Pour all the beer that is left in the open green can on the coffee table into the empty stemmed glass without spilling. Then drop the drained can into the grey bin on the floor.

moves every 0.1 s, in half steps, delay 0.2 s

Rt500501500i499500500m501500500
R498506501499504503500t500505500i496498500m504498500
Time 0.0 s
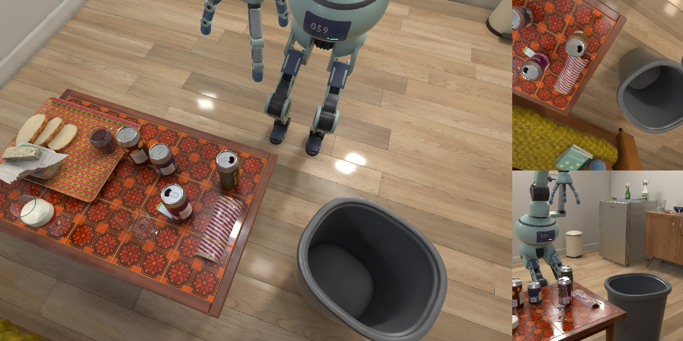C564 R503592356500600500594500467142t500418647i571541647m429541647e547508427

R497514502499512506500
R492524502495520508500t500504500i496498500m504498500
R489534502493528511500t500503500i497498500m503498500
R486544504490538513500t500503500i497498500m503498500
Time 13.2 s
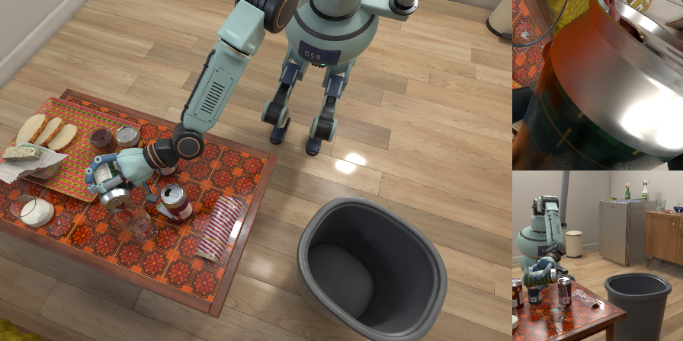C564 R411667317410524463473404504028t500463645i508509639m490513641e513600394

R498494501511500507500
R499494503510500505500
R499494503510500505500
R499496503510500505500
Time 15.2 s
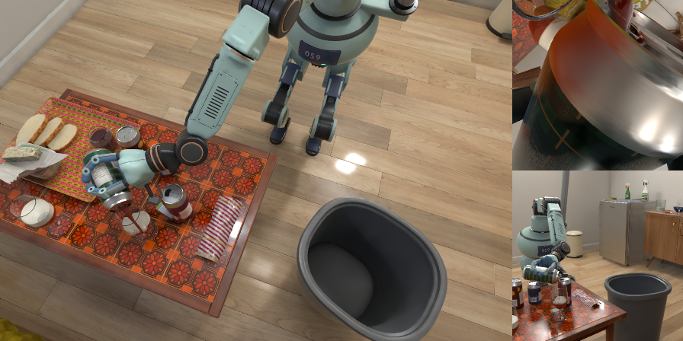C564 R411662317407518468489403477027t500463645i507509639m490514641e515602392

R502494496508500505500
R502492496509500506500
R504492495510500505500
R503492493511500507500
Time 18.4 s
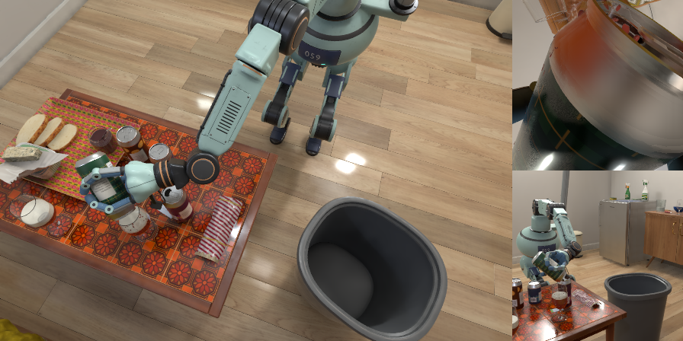C564 R416653308404505474514425436027t500463645i507509639m490514641e519610388

hold
hold
hold
hold
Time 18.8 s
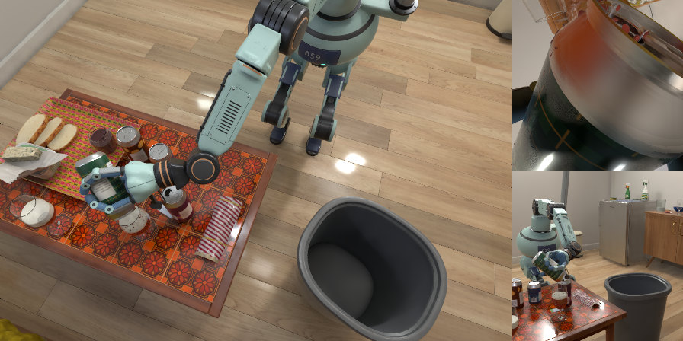C564 R416653308404505474514425436027t500463645i507509639m490514641e519610388

hold
hold
hold
hold
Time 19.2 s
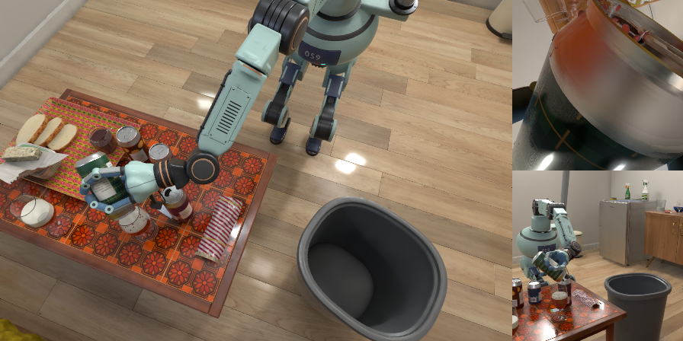C564 R416653308404505474514425436027t500463645i507509639m490514641e519610388

hold
hold
hold
hold
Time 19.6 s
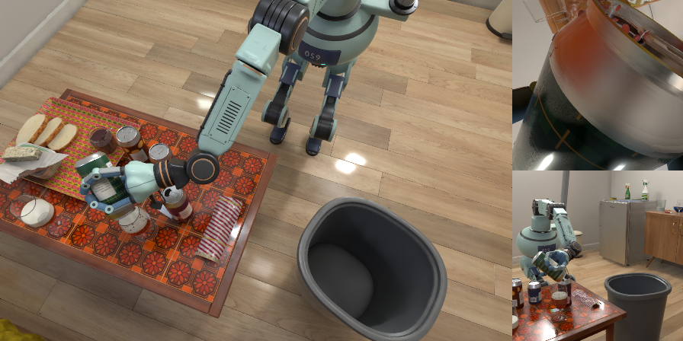C564 R416653308404505474514425436027t500463645i507509639m490514641e519610388

hold
hold
hold
hold
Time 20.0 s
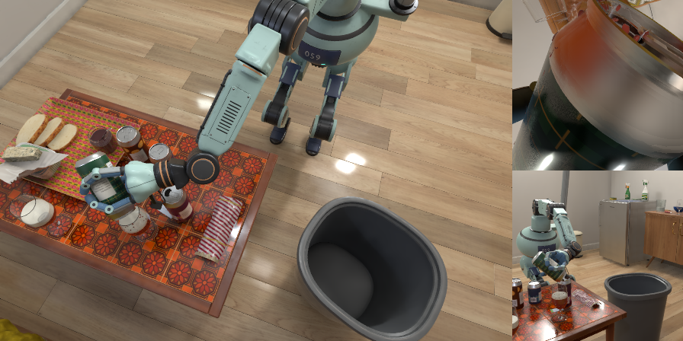C564 R416653308404505474514425436027t500463645i507509639m490514641e519610388

R501492502494502494500
R503486505488504488500
R515478505482508483500
R528476504478510476500
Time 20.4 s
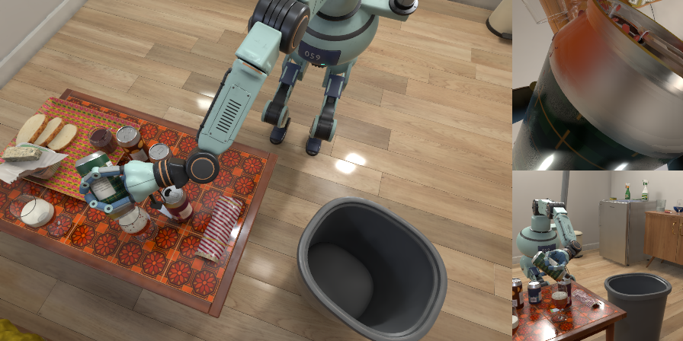C564 R416652308404507475511422438027t500463645i507509639m490514641e520609388

R545474501474510474500
R560480498473510472500
R577486495474510474500
R589490492474510474500
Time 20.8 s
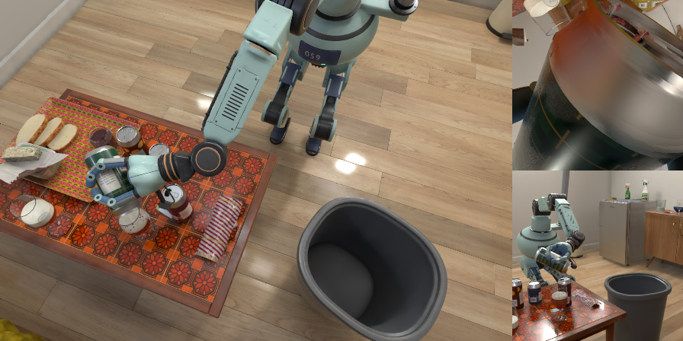C564 R424648309404519479493412452027t500463645i507509639m490514641e523597388

R600496490474510474500
R606502489476510472500
R611504486477510474500
R608508485478510476500
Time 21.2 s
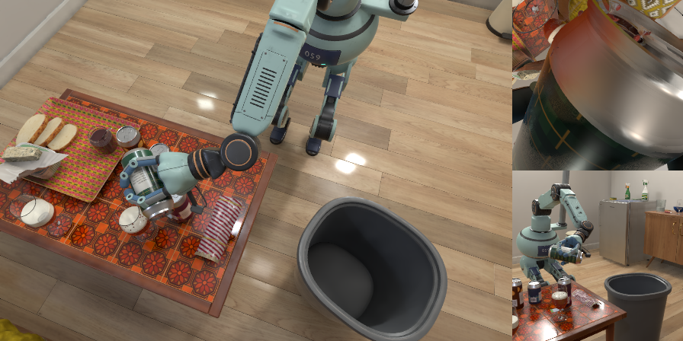C564 R444647307408533480473408471027t500463645i507509639m490514641e532583387

R608512485479508478500
R608514485480508479500
R608516485480508479500
R607520486481508481500
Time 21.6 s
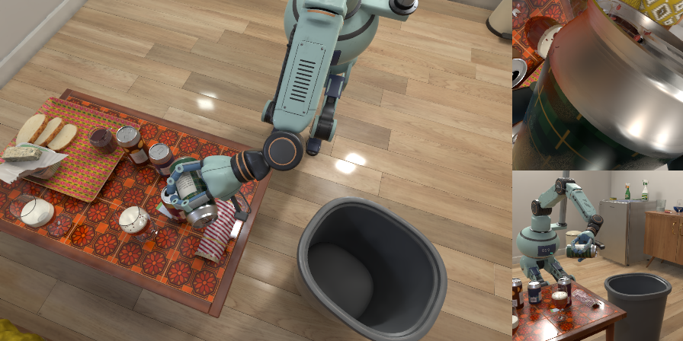C564 R468649304414546479456411489027t500463645i507509639m490514641e542575387

R607522486481508481500
R607524486481506481500
R605526484481506481500
R604530485481506481500
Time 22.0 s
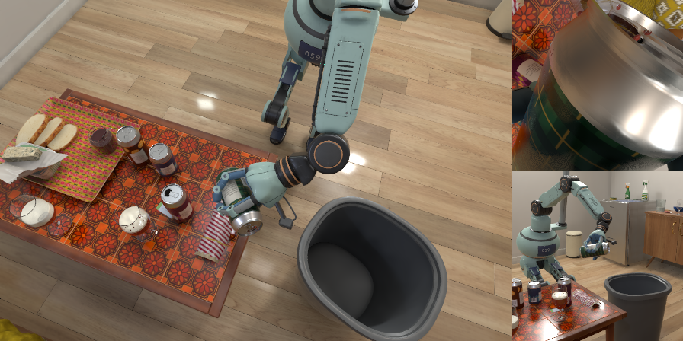C564 R492654301419554476443418504027t500463645i507509639m490514641e552571386

R604532485483506480500
R605534487483508480500
R602538486481508481500
R602540486481506481500
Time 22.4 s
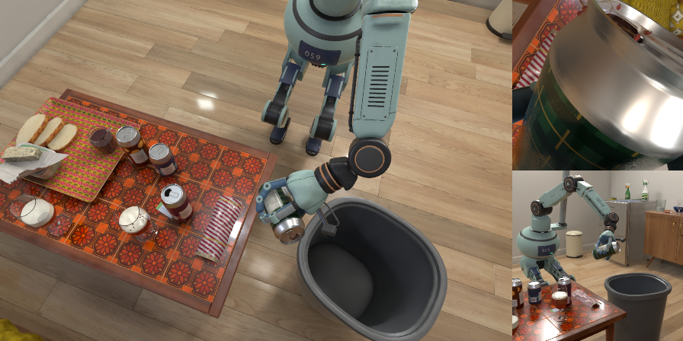C564 R514661297426561472433428518027t500463645i507509639m490514641e560571385

R599542489481506481500
R599546489480506479500
R596550488480506479500
R593554487480508479500
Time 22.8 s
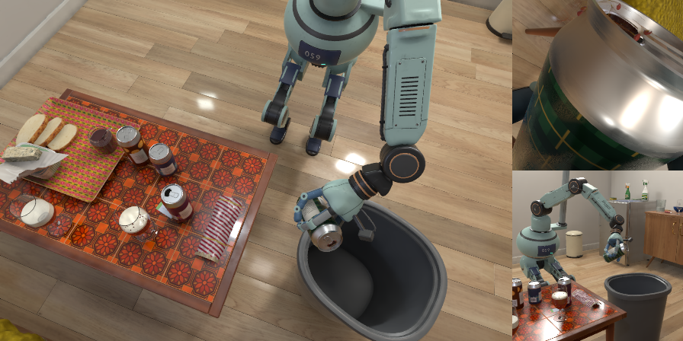C564 R537670294434567466425442532027t500463645i507509639m490514641e569574383

R593560487480508479500
R590564489480506479500
R584568491477506479500
R581572490476508477500
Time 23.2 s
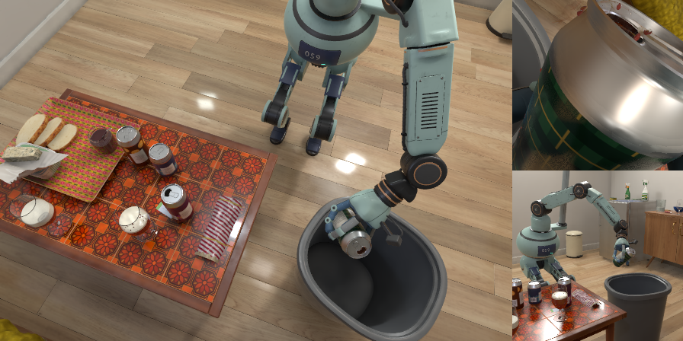C564 R557682291442571460420459544027t500463645i507509639m490514641e577581381

R576578493476508477500
R569584493476506477500
R560592494476506477500
R551598495478508476500
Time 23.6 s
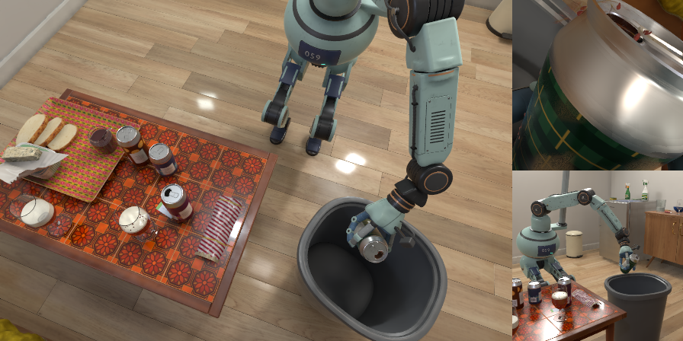C564 R575698289451572451418481554027t500463645i507509639m490514641e585591379

R540602496485506483500
R529602498493502493500
R516586499
R506562499
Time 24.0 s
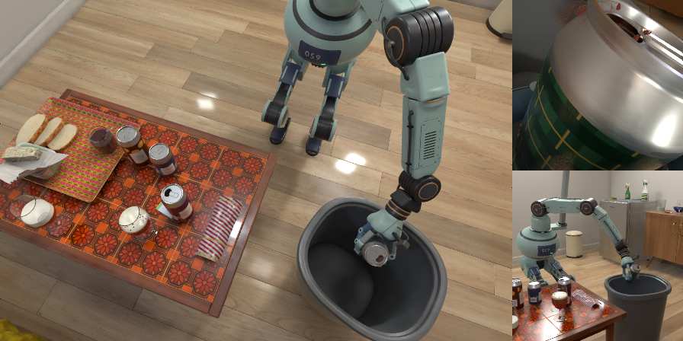C564 R585720288458571444419499559027t500463645i507509639m490514641e590608377

R500534500
hold
R500500500
hold
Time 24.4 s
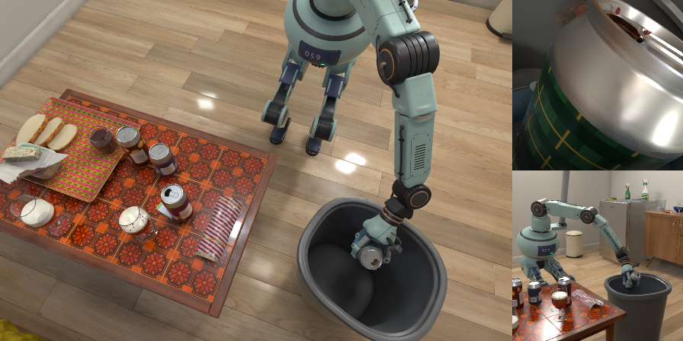C564 R587731288458571443419500559027t500463645i507509639m490514641e592623378

hold
hold
Rt500514497i497495499m505493497
Rt500504499i499499499m501497499
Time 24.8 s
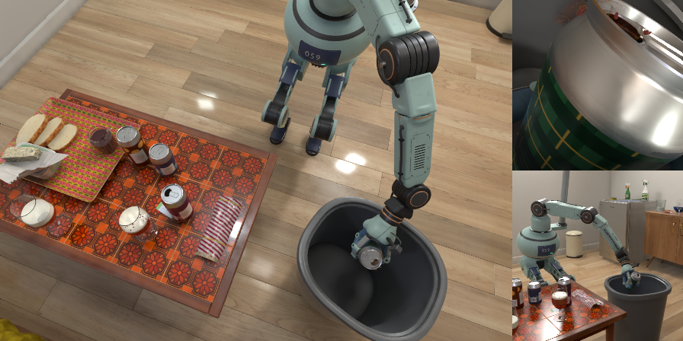C564 R587731288458571443419500559027t500463645i507509639m490514641e592623378

Rt500499500i501501500m499500500
Rt500497500i503501500m496501501
Rt500496500i507503501m493502501
Rt500482501i532514506m471513504
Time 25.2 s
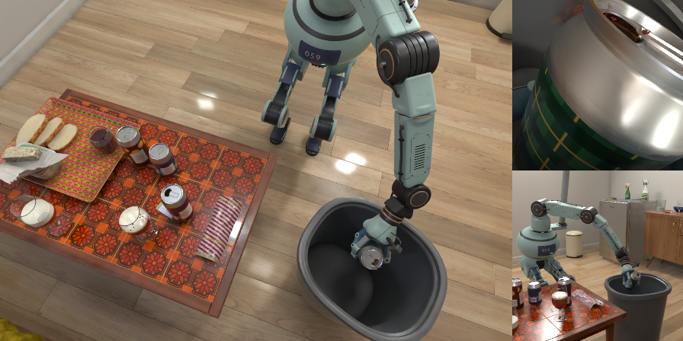C564 R587731288458571443419500559031t500461646i508510639m490516641e592623378

Rt500469499i549524505m454522502
Rt500470500i541520504m460516503
Rt500485500i523511501m478507501
Rt500501500
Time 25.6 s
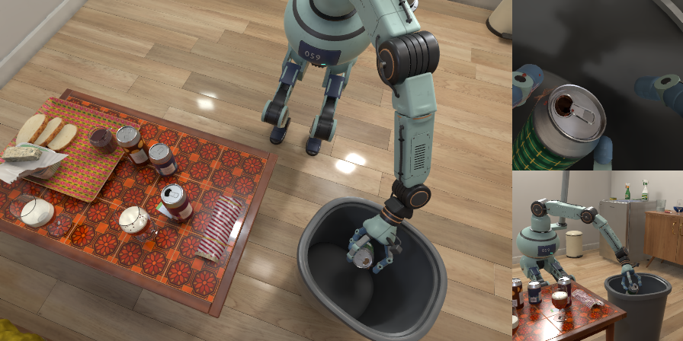C564 R587731288458571443419500559097t500436646i544527646m456531646e592623378

Rt500506500
Rt500505500
R500496500t500498500i503502500m496501500
R502476503
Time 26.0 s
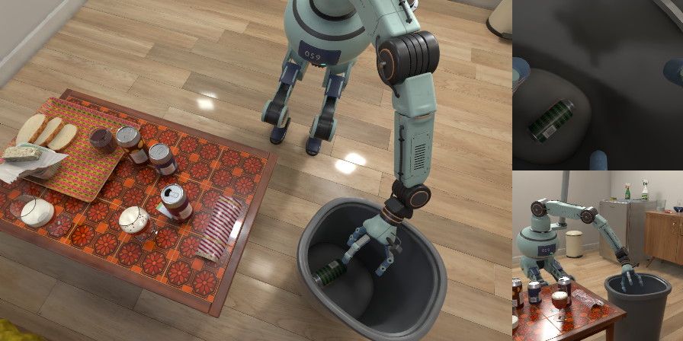C564 R587731288458571443419500559119t500432646i558534647m442534647e592623378

R504452507t500496500i504502500m496502500
R508424509t500497500
R509406511500500500500t500496500i503502500m497502500
R507398512
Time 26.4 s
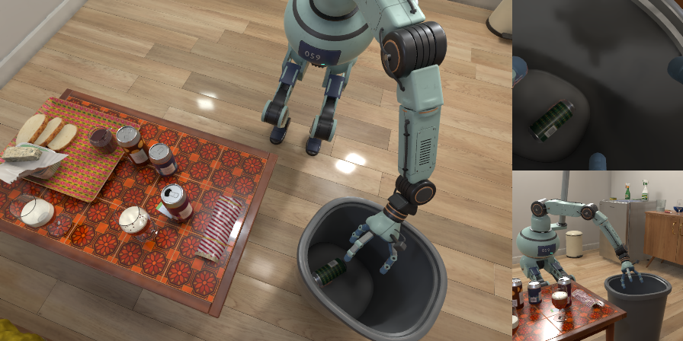C564 R587724289459571443419500559127t500428646i562536647m438536647e592617377

R507398512t500497500i503502500m497502500
R510398513
R510400513t500497500i503501500m497502500
R506420510i502501500m498501500
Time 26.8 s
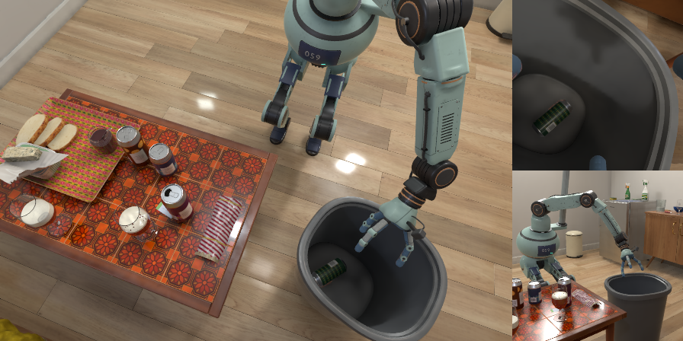C564 R589702291459571443419500558135t500424646i565538647m435538647e591596379

R504444507
R502472503
hold
hold
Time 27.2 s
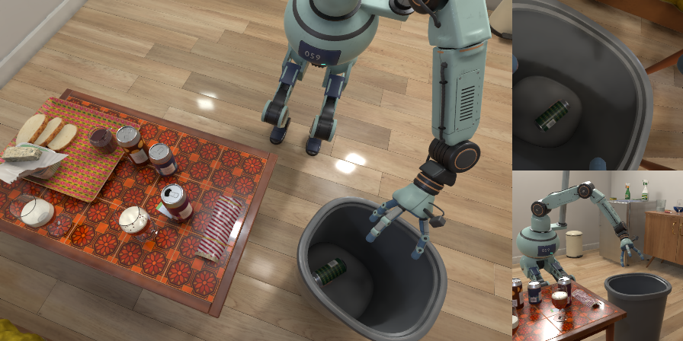C564 R591687293459571443419500559141t500422646i568539647m432539647e591581383

hold
hold
hold
hold
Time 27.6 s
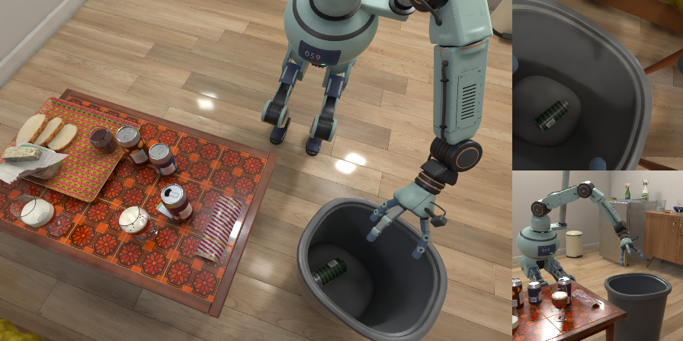C564 R591686293459571443419500559141t500422646i568539647m432539647e591580383

hold
hold
hold
hold
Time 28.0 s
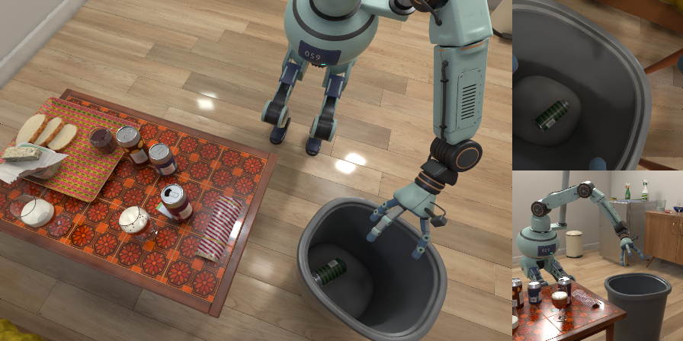C564 R591686293459571443419500559141t500422646i568539647m432539647e591580383

hold
hold
hold
hold
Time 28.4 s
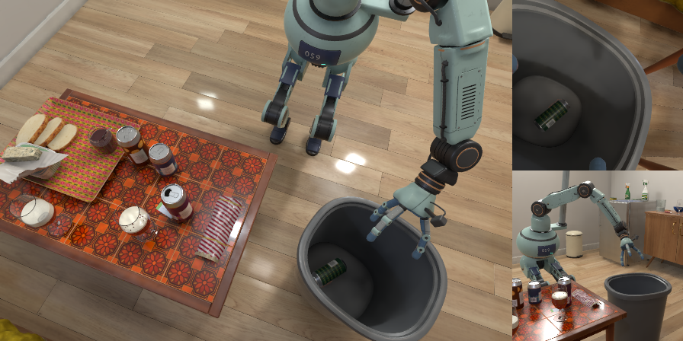C564 R591686293459571443419500559141t500422646i568539647m432539647e591580383

hold
hold
hold
hold
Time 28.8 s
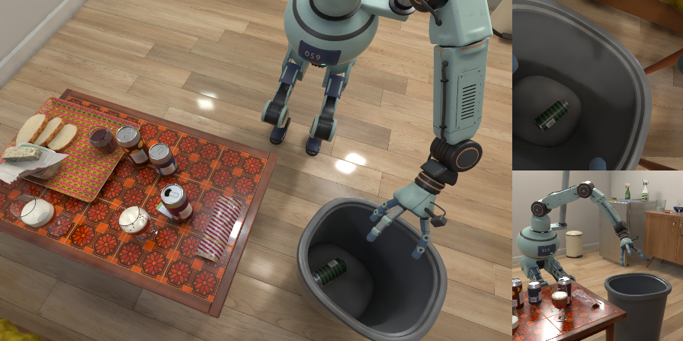C564 R591686293459571443419500559141t500422646i568539647m432539647e591580383

done
